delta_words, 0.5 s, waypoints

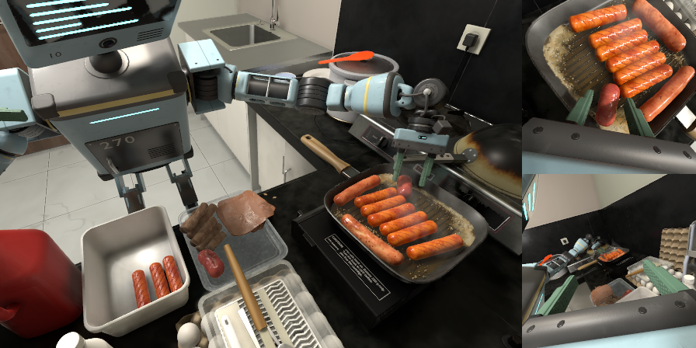R -439 243 380, 100 7 3, 2 4 -100, 110. L 368 482 518, -17 85 -50, -95 0 32, 52. Camera 640, -1 66 75, 100 2 0

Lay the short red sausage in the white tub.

R right 0 L left 1 down 25 near 1
